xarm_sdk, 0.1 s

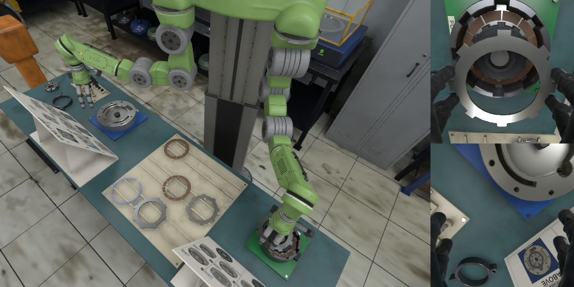R 154 -644 110, 0 0 -100, 89 45 0, 126, tips 18 -74 147, 18 74 147, -18 74 147, -18 -74 147. L 478 329 88, 0 -1 -100, 94 -33 0, 110, tips 19 63 148, 18 -62 147, -18 -62 147, -18 63 147. Base. Camera 827 187 917, -60 -17 -78, -33 94 5
right.set_servo_cartesian([154.4, -643.7, 110.1, 179.9, 0.1, 116.6])
right.set_gripper_position(850)
right.move_thumb(18.5, -73.9, 146.7)
right.move_index(18.4, 73.7, 146.7)
right.move_middle(-18.4, 73.7, 146.7)
right.move_ring(-18.4, -73.7, 146.7)
left.set_servo_cartesian([478.0, 329.3, 87.9, -179.9, 0.4, 70.7])
left.set_gripper_position(739)
left.move_thumb(19.0, 63.5, 147.5)
left.move_index(18.4, -62.2, 147.0)
left.move_middle(-18.4, -61.7, 146.8)
left.move_ring(-18.4, 63.1, 147.0)
base.move(0.0, 0.0, 0.0)

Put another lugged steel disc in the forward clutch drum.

right.set_servo_cartesian([154.1, -643.5, 110.2, 179.9, 0.2, 116.6])
right.move_index(18.4, 73.6, 146.7)
right.move_middle(-18.4, 73.6, 146.7)
right.move_ring(-18.4, -73.6, 146.7)
left.set_servo_cartesian([483.5, 357.2, 89.1, -180.1, 0.1, 69.6])
left.set_gripper_position(639)
left.move_thumb(18.7, 55.8, 149.0)
left.move_index(18.4, -47.5, 149.0)
left.move_middle(-18.4, -46.9, 148.6)
left.move_ring(-18.4, 48.4, 149.4)
base.move(-0.1, 0.2, 0.0)
